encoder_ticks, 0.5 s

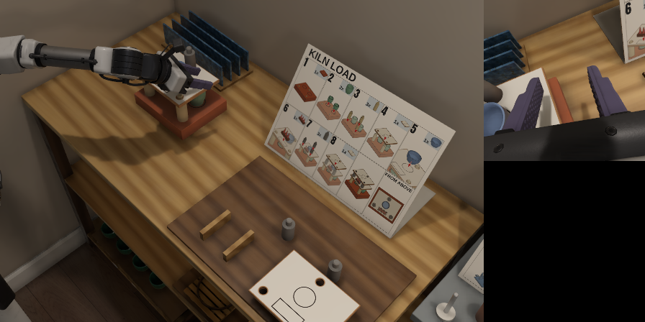R joints -46 96 86 118 -55 -53 124, 811 -193 196, 69 -41 -59, -51 -86 0, 52. Torso joints 619. Base. Camera -99 -782 1154, 57 30 -77, 45 -89 -1
1528,3144,3030,3391,1422,1444,3457,52,619,0,0,2048

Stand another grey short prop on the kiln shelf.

1648,3124,3061,3451,1493,1420,3387,52,618,0,0,2048
